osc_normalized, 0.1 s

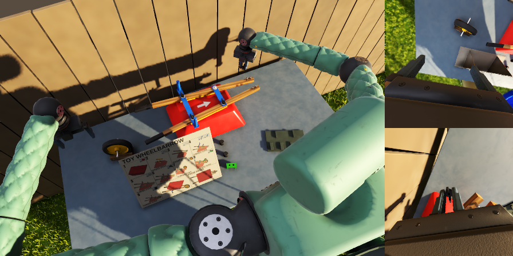R 902 -265 155, 0 0 -100, -74 -67 0, 16. L 628 602 403, 0 0 -100, 0 -100 0, 110. Base. Camera -5 283 1303, 49 -11 -87, -35 -93 -8

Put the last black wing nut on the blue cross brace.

[-0.028, 0.128, 0.035, -0.003, -0.001, 0.196, 1.00, 0.000, 0.000, 0.000, 0.000, 0.000, 0.000, -1.00, 0.000, 0.000, 0.000]
